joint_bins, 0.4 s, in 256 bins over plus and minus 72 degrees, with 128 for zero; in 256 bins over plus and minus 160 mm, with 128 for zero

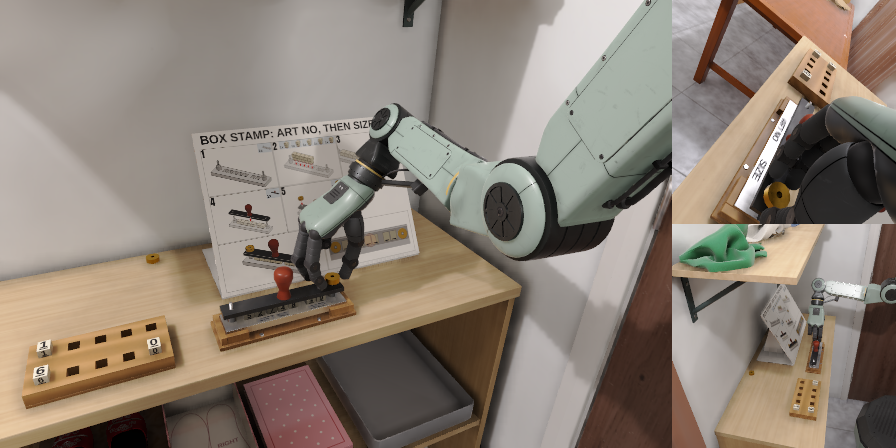R joints -15 24 69 36 -97 -93, 544 247 69, 0 -2 -100, -37 93 -2, 29, tips 19 32 149, 31 80 150, 8 80 150, -14 49 79. Torso joints 757. Camera -139 291 508, 89 -6 -45, -6 -100 3

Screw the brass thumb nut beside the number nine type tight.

128 127 130 128 130 132 40 128 132 128 128 124 128 128 125 128 128 128 128 128
